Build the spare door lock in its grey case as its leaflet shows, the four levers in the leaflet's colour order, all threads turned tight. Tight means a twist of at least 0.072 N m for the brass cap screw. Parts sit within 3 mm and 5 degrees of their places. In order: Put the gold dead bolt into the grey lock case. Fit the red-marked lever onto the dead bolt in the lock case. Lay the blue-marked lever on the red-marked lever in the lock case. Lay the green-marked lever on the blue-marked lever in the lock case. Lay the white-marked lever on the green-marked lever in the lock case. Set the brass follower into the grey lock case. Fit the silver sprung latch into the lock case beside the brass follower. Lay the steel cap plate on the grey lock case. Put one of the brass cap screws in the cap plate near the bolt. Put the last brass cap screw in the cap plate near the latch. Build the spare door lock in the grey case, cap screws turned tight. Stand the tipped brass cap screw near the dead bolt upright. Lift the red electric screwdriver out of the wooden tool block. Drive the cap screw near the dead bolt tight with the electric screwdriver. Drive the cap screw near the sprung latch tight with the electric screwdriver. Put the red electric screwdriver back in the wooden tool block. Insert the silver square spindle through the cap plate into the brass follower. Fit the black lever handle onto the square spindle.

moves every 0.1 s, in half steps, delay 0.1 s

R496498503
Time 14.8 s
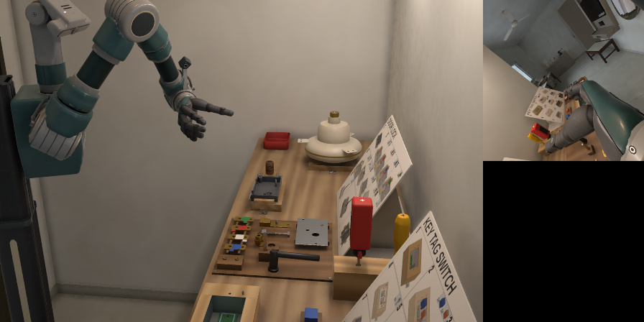C520 R483584569583515447446500416096t515488623i521606624m504606625r487607622l472604602e438522566

R496496503
R496488503e502490500
R498478500e502478500
R498466500e504466501
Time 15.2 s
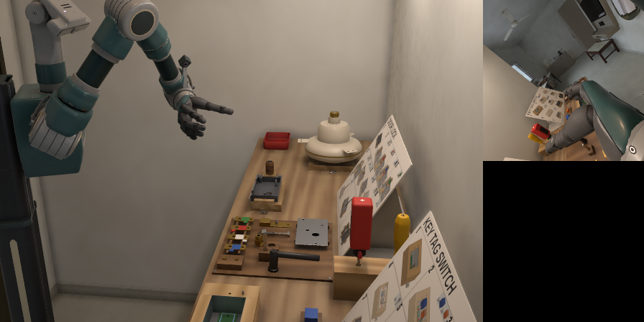C520 R483582569583515447446500416096t515488623i521606624m504606625r487607622l472604602e438521566

R496458501e502458502
R496448503e500452498
R496440503e495450495
R498444502e497452494
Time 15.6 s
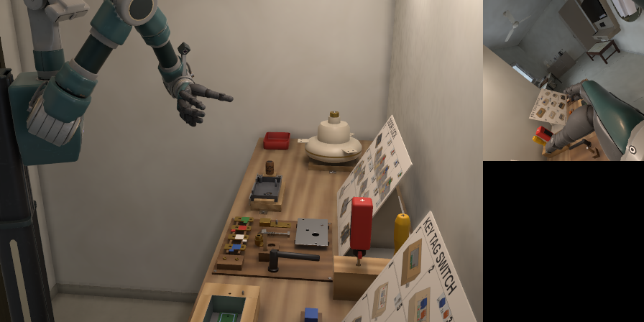C520 R483573569583515447446500416096t515488623i521606624m504606625r487607622l472604602e438512566

R498450500e500456498
R498456502e502458500
R496458503e502458502
R496456503e502458502
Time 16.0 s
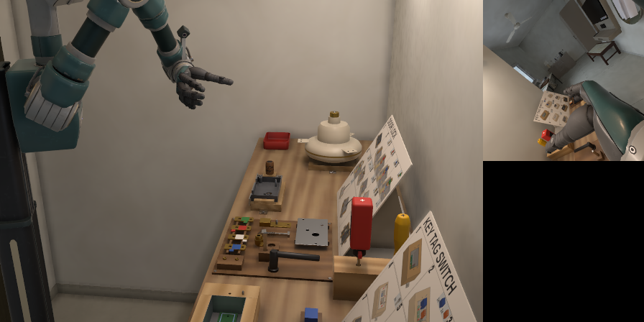C520 R483563569583515447446500416096t515488623i521606624m504606625r487607622l472604602e437503565

R496454501e500456500
R496454501e502458500
R496456503e502458500
R496458503e504460501
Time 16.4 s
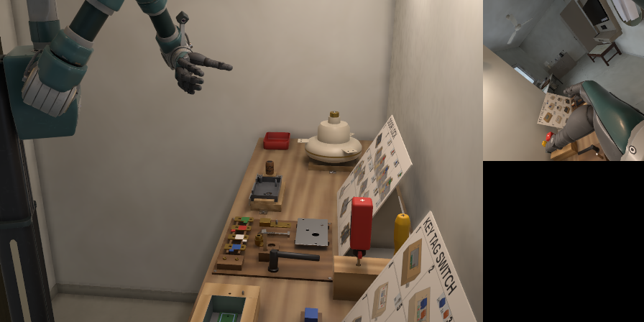C520 R483554569583515447446500416096t515488623i521606624m504606625r487607622l472604602e437494565

R496456503e502458502
R496454503e502456500
R496454503e502456500
R496454503e502456500
